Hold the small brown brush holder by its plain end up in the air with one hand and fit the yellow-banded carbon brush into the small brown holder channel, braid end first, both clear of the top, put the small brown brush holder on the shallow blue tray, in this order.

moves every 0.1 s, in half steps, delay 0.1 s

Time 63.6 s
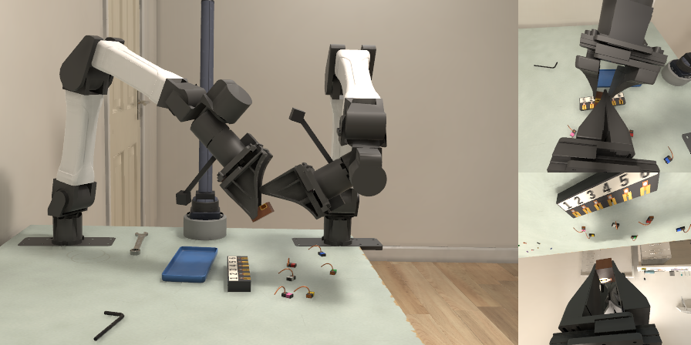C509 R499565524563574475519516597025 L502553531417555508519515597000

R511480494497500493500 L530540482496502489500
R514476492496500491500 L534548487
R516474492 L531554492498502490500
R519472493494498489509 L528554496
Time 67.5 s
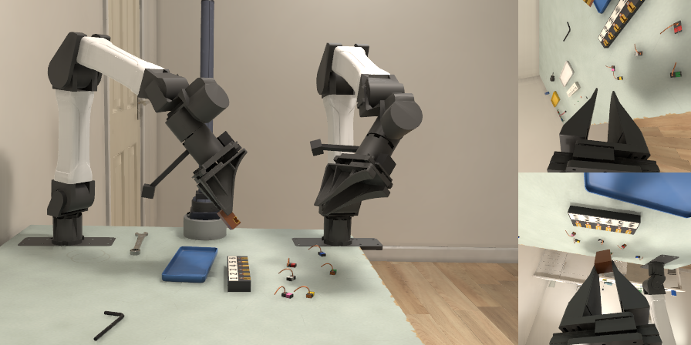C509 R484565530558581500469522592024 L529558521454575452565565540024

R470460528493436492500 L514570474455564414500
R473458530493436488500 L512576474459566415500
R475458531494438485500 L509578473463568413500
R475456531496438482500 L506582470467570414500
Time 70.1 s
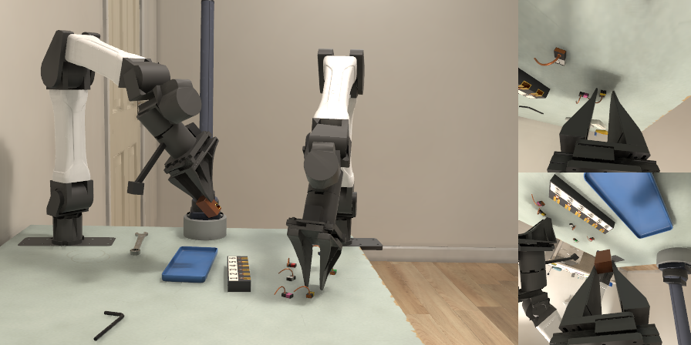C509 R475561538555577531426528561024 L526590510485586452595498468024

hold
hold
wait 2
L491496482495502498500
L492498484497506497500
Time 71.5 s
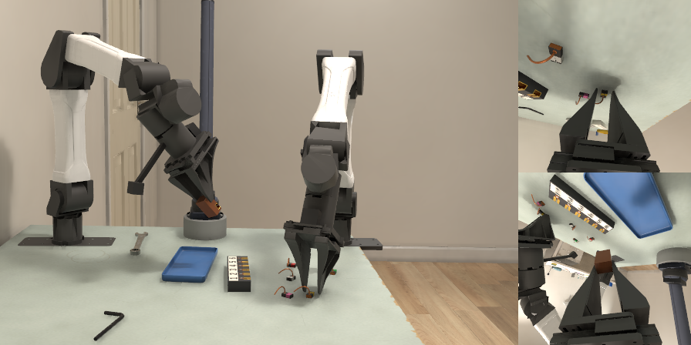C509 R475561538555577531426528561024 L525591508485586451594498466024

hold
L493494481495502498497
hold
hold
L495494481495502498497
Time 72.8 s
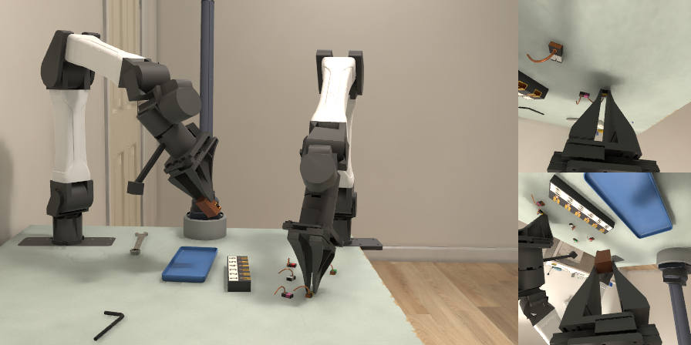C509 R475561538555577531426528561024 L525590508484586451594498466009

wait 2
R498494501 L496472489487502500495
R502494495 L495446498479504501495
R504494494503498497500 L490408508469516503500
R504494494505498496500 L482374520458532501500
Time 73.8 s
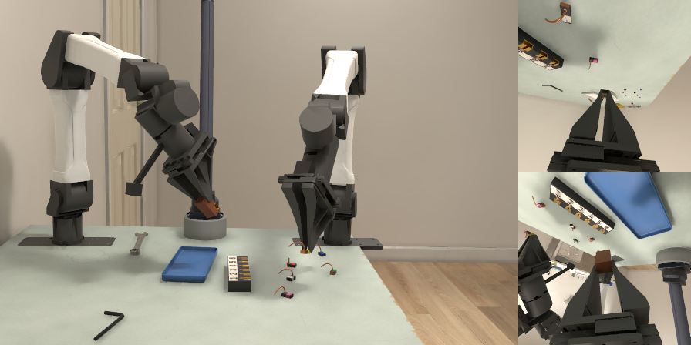C509 R475561537556577532426528561024 L521569509475571434587486453009

R503492497507498495500 L461452543466592451500
R503492497507498495500 L462462542467594446500
R503492497506498493500 L460466541466596444500
R503490497506498493500 L457470540464596445500
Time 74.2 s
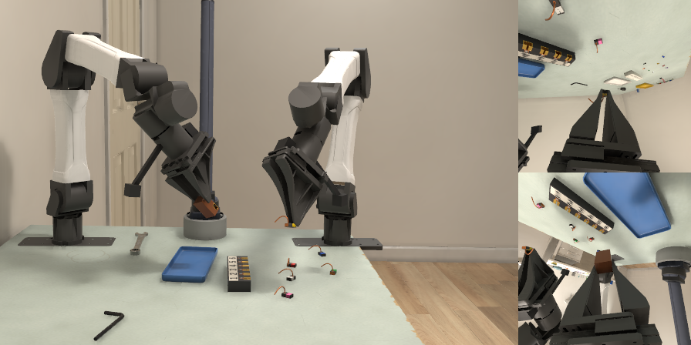C509 R474561537556576534426527562024 L515560512463565433561463430009

R503490497506498493500 L454476541464596443500
R506490498506498493500 L450480542464596443500
R506490498 L447486546462598444500
R506490498507498495500 L446492548462598444500
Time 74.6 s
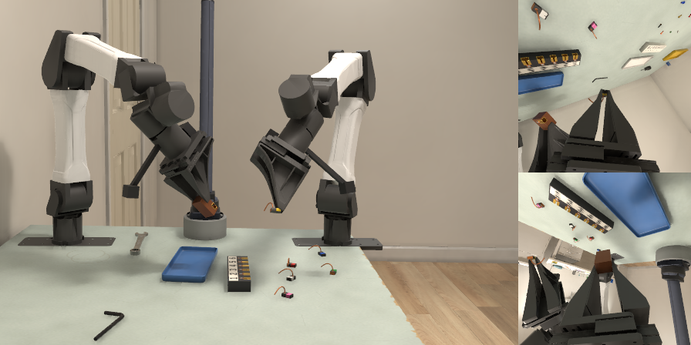C509 R474560537557575535427527563024 L509554516453563438522441423009

R505490496507498495500 L441496552461598446500
L436502556461600448500
R503492497506500493500 L429514561464602450500
R503492497 L422524566468600450500
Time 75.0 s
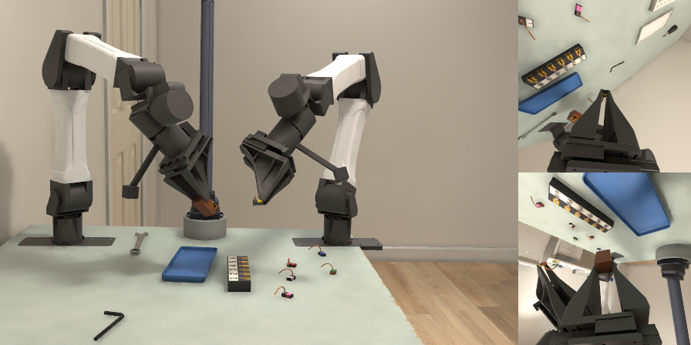C509 R474560537557574536427526563024 L501552521444564447480428434009

L421532568476590458500
L424536569485576467500
R504494499505498496500 L436538563493558475500
L453542552499542481500
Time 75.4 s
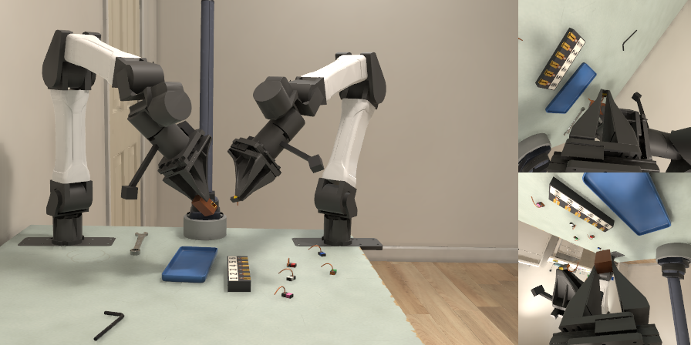C509 R474560536558573536427526564024 L491552528438567460447426458009

R504494499 L470536539
hold
L493528520
hold
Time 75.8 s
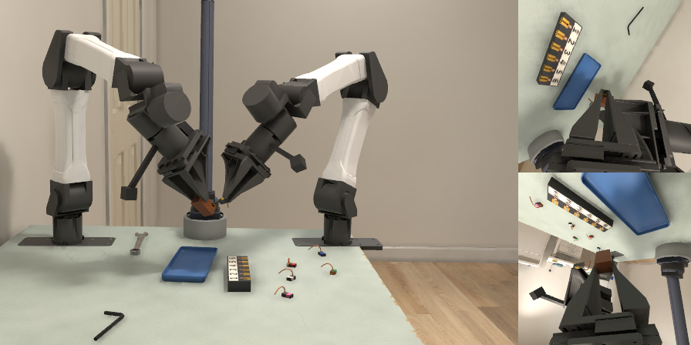C509 R473560537558572537427526564024 L486554532436569467439428466009

L499526515
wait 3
R506490493502502495500 L499524515506506493500
R507486491 L496524517506510493500
R508484488502504495500 L493524520503512492500
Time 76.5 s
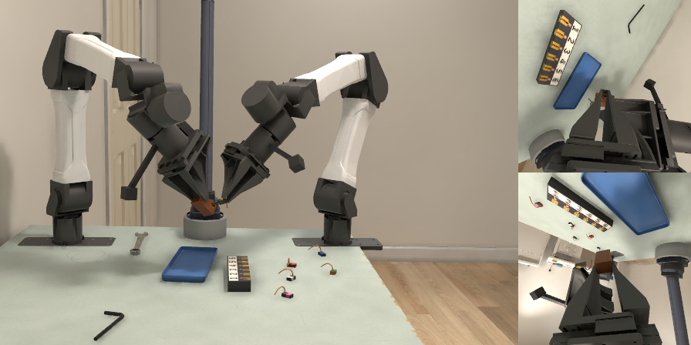C509 R473560537558572537427526564024 L485554532436570467439428466009

R510480488500504496500 L490524523503514492500
R511480489500504496500 L490522523502514493500
R509482490 L491522522
hold
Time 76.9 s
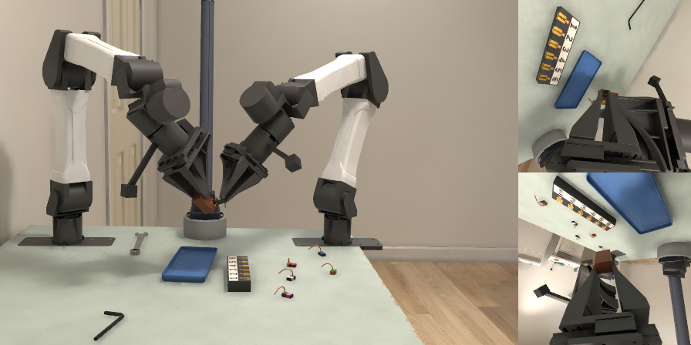C509 R474558535559572536428527564024 L484555534436570469437429469009

L497522516504508494500
hold
hold
hold
hold
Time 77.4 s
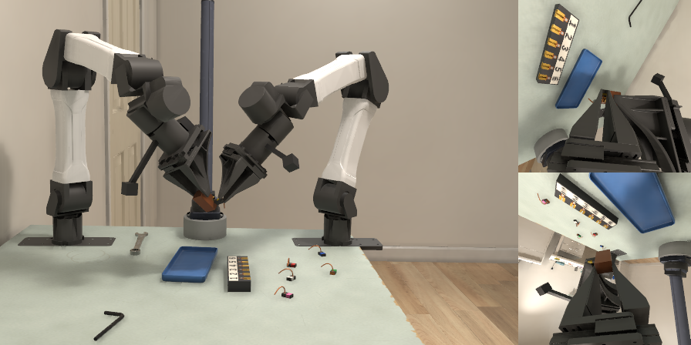C509 R474557535560572535428528564024 L483555534436570469436429471009

hold
R496496506511506502500 L495520521513506500500
R491498516517508506500 L489522528517506504500
R488498519520508507500 L488522530519506506500
R490498519 L490522530519506506500
R493496515517506504500
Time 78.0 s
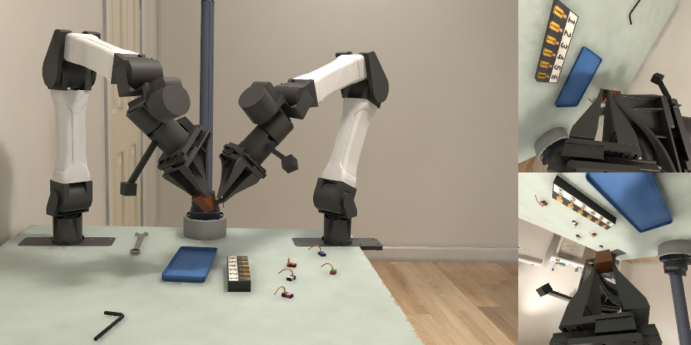C509 R473558536559572536429525566024 L483555535434570471437428470009

hold
hold
hold
hold
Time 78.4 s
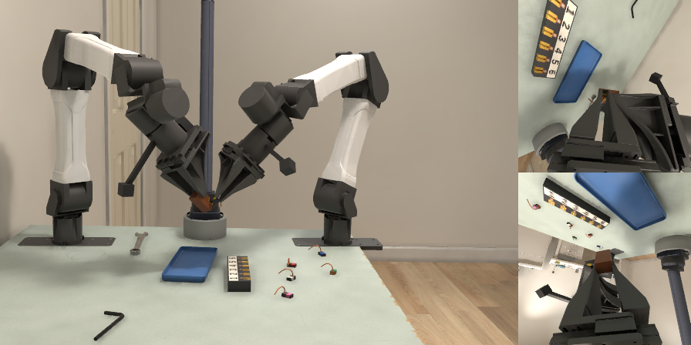C509 R472558537558572539429521568024 L482555536432569475438428469009

hold
hold
R505494496500498496500 L501520515509502496500
R507494495498494494500 L500520517
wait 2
R506494500503500497500 L497520520509502496500
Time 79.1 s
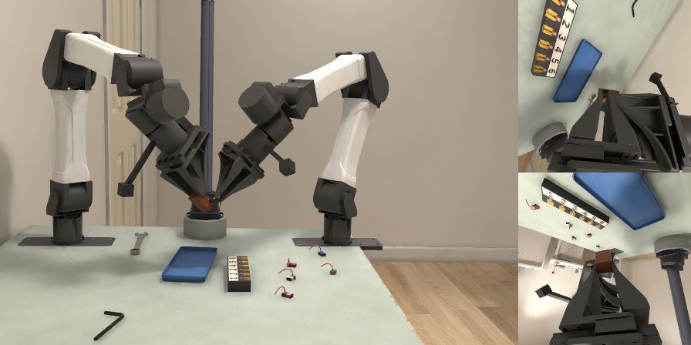C509 R472558538558572539429521567024 L481555537432569475438428468009

R505492502508504499500 L494520524512502498500
R509490501509508496500 L490524531515504499500
R513488495509510495500 L487524539519506499500
R513492478500510496500 L483522547520510501500
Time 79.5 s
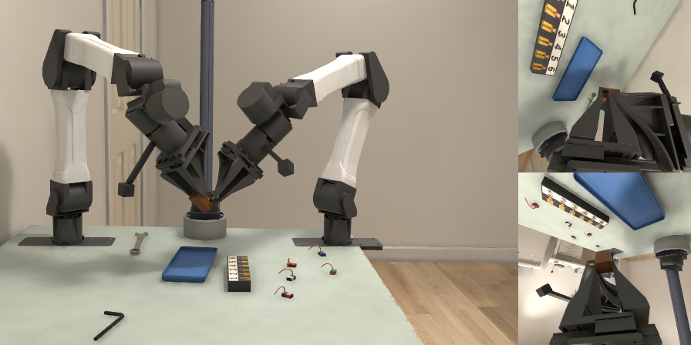C509 R472558538558571540429521567024 L481555538432569476438428468009

R516496464492510495500 L479518553520514503500
R526492467489504489500 L471504543514514508500
R534484472492500484500 L469496531509514512500
R544470475489498476500 L479514534512512504500
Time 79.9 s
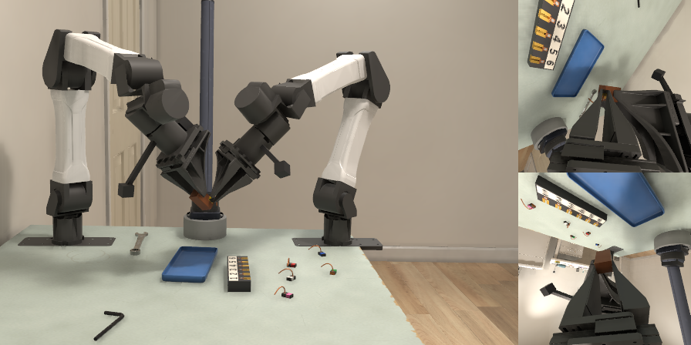C509 R472557539559570540430518570024 L479556540431569479439428467009

R550458473487496471500 L492538541520510497500
R543462460481500473500 L505556552526510490500
R537466450478502476500 L512566560530510484500
R535472451479502478500 L503552552526512490500
R536474454481500479500 L492536546520514497500
R537476456 L488530543
L488530543519514499500
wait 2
R544468447475500473500 L482518543518516502500
R553458437466498468500 L475508548517518506500
R568444419457498459500 L468510561522524509500
R578432402447496451500 L460512575528530511500
R581428397447498450500 L459512578528532511500
R580428395447500451500 L458512576526532512500
R580428395445498450500 L459512573528530511500
R580428395443496451500 L461510572528528513500
R578426400442494449500 L462510576528530513500
R577426405442492449500 L462510581528534513500
R577434405446494452500 L463518582529536508500
R579440404447496456500 L463524584528536506500
R579436404446496454500 L462520581529534508500
R578432402446496452500 L461516579
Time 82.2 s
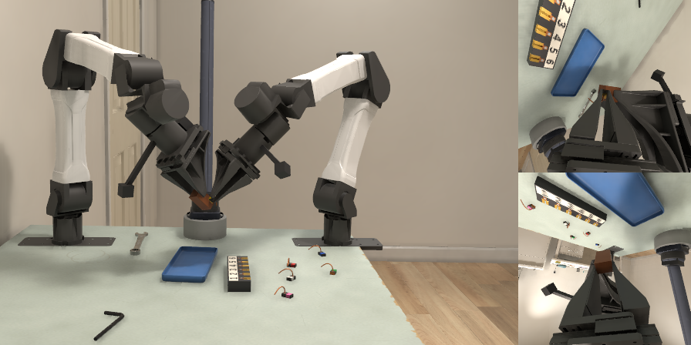C509 R473557539560569540431519570024 L479555541430568480440428466009

L461514579528532511500
hold
R578430402
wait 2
R542462448470498473500 L481506539515516505500
R513486489493500492500 L494500507503504501519
R506490498498500494500 L497498499501500502500
R508488503 L501498497500498500500
hold
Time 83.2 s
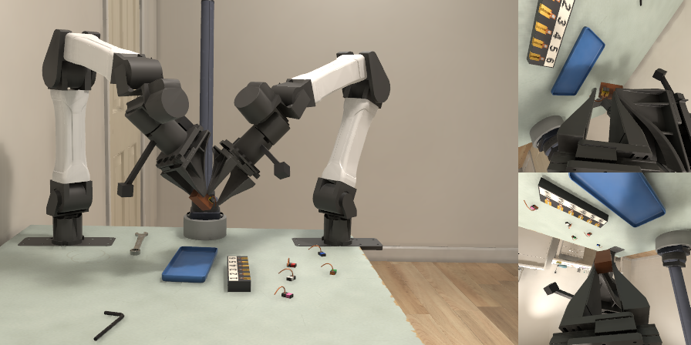C509 R472557538559570540431519570024 L479556541430569480439428465028

L497496497
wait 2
R511488500499498492500 L502494489496500501500
R513488500496496491500 L507494480494498500500
R513488501496496489500 L510494475491498499500
R513486501498494488500 L511494472489498500484
L510492475
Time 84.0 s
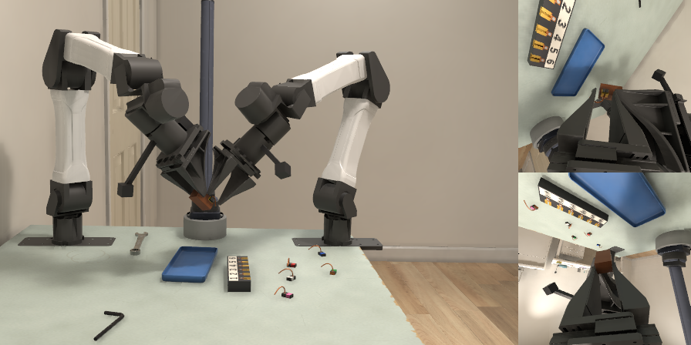C509 R472557538559570540431519570024 L480556539431569478439428465027

R513486501
hold
hold
hold
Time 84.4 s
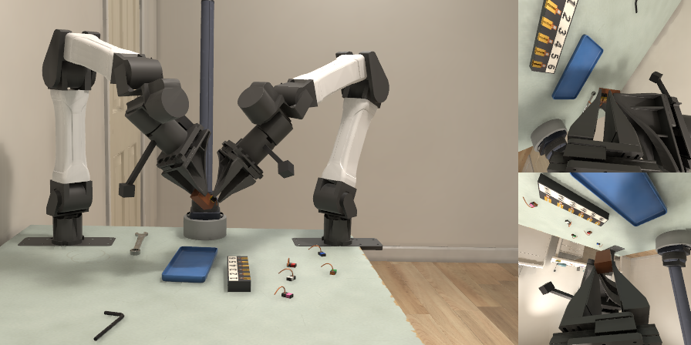C509 R473557539559569540430520569024 L481555537431569477439428467012

L499496492496500500488
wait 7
R515486490494500489500 L496502501500502500500
R521484481491502488500 L493506509503506501500
R528480472488502485500 L487508518504508500500
R532474466485500482500 L486512525507512502500
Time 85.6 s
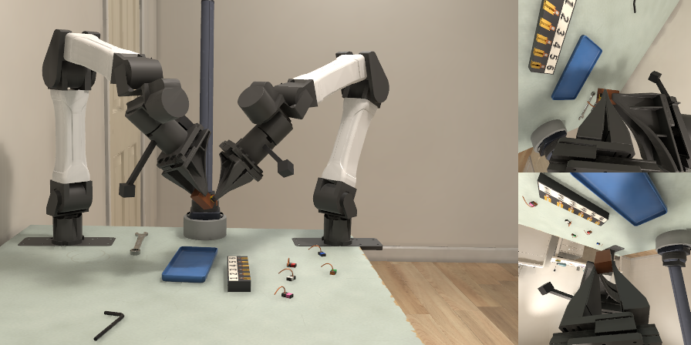C509 R473557538560569540431520569024 L480555538430568477439427468000

R538470460480500480500 L483514530509514501500
R542468454476500477500 L483516534511516502500
R544466453476500475500 L481516535
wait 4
R525480471485500484500 L501506515503506497500
R511492485493500492500 L516498498493496494500
R509494490495500493500 L521494492491492493500
L524490491
R508494493498500494500 L530474484490494497500
R505494496 L535460478492496501500
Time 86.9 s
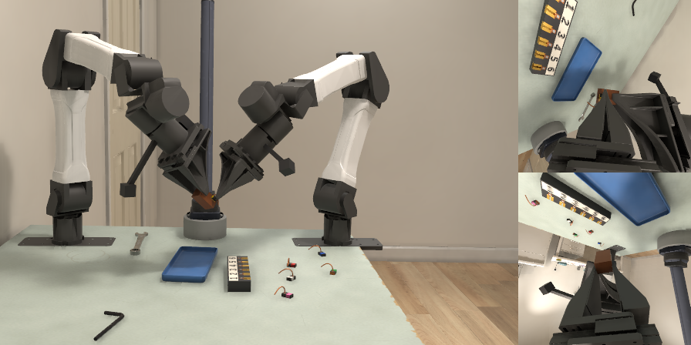C509 R474557538561569539431522569024 L481554537432568475439427468000

R502494499498500494500 L544454469493492503500
R498494505495500493500 L551450459493486505500
R493500511493504498500 L562444444492480507500
R491506516490510502500 L577446432492472507528
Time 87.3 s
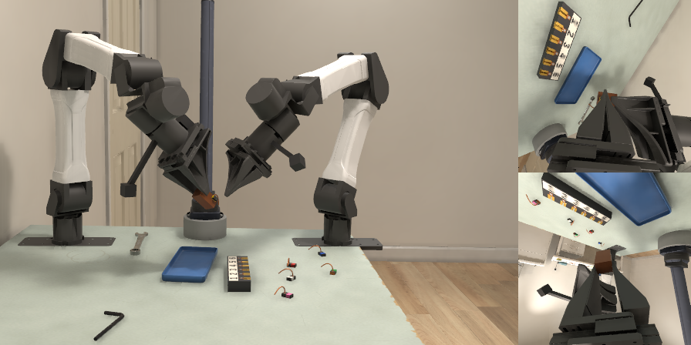C509 R474557537561569539431522569024 L487552533434568470440427467000

R492510518484522508500 L589458426495468504500
R495514515478536515500 L591466425498470501500
R499518509477550517500 L583470437500476500500
R502520499479564519500 L570476448502482499500
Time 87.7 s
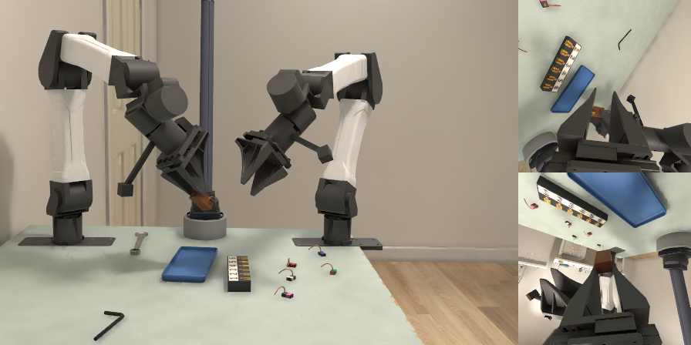C509 R472558541561571535433523571024 L498547523438566458447425460028

R503526486483576517500 L555484464504488499500
R505530479490584514500 L545490477506494498500
R508534476495590510500 L536494487506496498500
R509542478500594506500 L531492491506498498500
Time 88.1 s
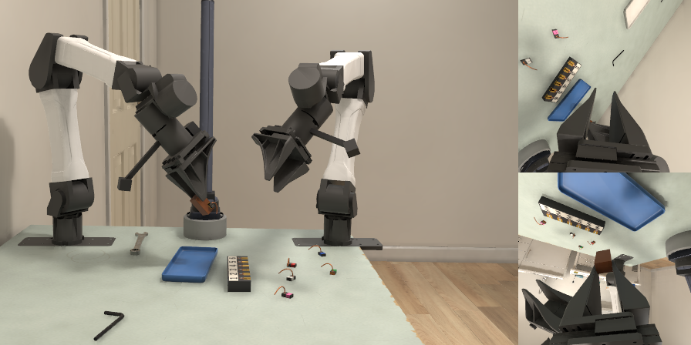C509 R472562544560578517448522582024 L508545516443566451451425455028

R510558481501596504500 L526492495506500498500
R509574484504596505500 L522494496
R508580486505582507500 L518494497506502498500
R509578484505566509500
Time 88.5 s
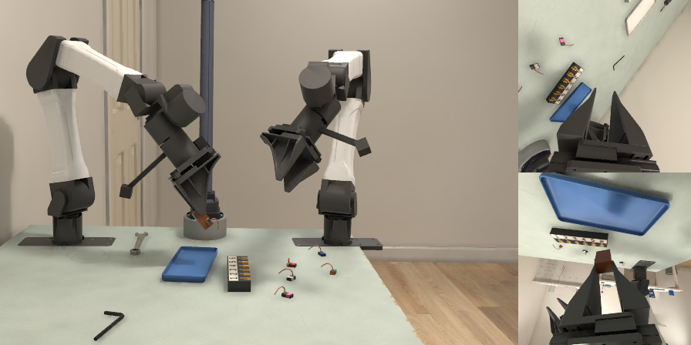C509 R472570544557582497478518596024 L513544515445568451452427452028

R519560478
R526538477501530502500 L501494502
R526518479
hold
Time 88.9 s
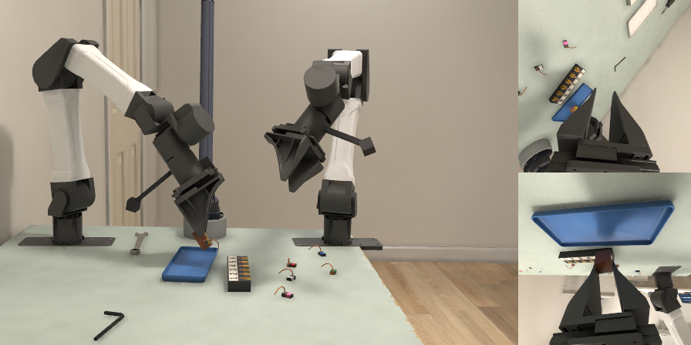C509 R472579542550585487501515599024 L514545515446569452451428451028

hold
L499492498501502502500
hold
hold
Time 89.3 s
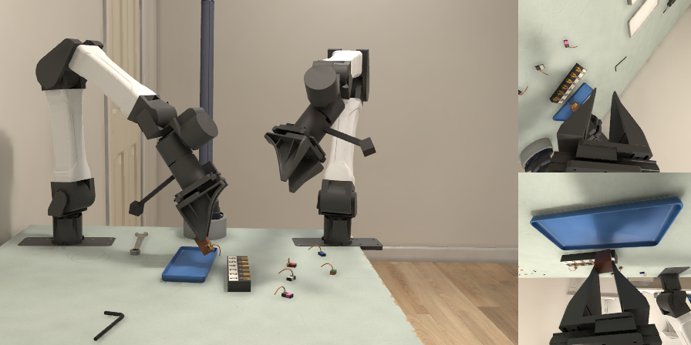C509 R473581541550586485504515599024 L514545515446569453451428451028

R517494494
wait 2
R500504500499500496509
R486516503500498496500
R481532507502496499509
R474544510503496503509
